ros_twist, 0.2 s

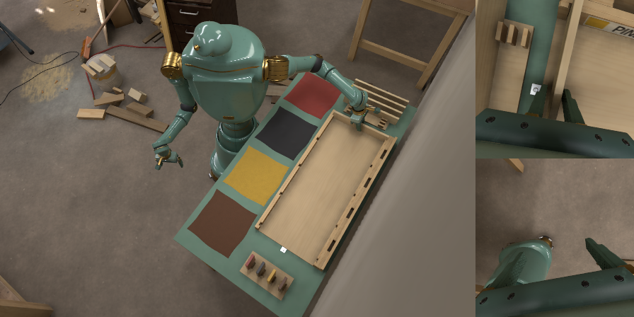R 342 -329 722, 0 0 -100, 0 -100 0, 110. L 99 687 838, 14 26 -96, 88 -47 0, 28. Base. Camera 1109 303 2396, -44 -14 -89, -12 99 -9

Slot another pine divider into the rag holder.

right_twist: {linear: {x: 0.000, y: 0.000, z: 0.000}, angular: {x: 0.00, y: 0.00, z: 0.00}}
right_gripper: {position: 0.110}
left_twist: {linear: {x: 0.000, y: 0.000, z: 0.027}, angular: {x: 0.00, y: 0.00, z: 0.00}}
left_gripper: {position: 0.028}
cmd_vel: {linear: {x: 0.000, y: 0.000}, angular: {z: 0.00}}
